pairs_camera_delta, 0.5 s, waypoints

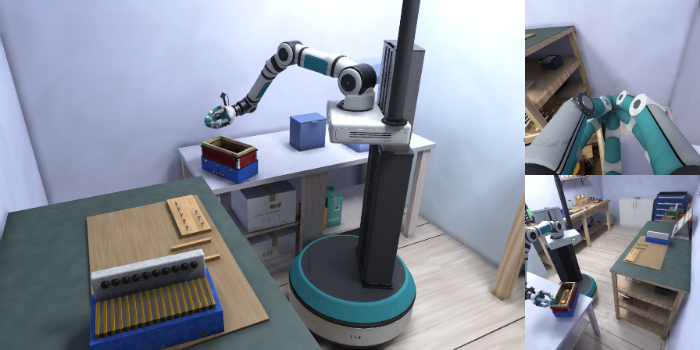R -266 -258 1932, -78 43 -46, -18 55 81, 3, tips 0 -8 146, 9 -2 147, 6 9 147, -6 8 147, -9 -3 148. Base. Camera 1510, -1 -90 -44

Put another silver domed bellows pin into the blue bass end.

position x=+0 y=+1 z=+1 rotation rx=-0.1 ry=+0.0 rz=-0.1 grip=-3 thumb thumb_x=+0 thumb_y=+10 thumb_z=-6 index index_x=-17 index_y=+6 index_z=-12 middle middle_x=-10 middle_y=-12 middle_z=-10 ring ring_x=+12 ring_y=-13 ring_z=-11 little little_x=+18 little_y=+5 little_z=-12 | base forward=-109 left=-59 turn_left=+0.0
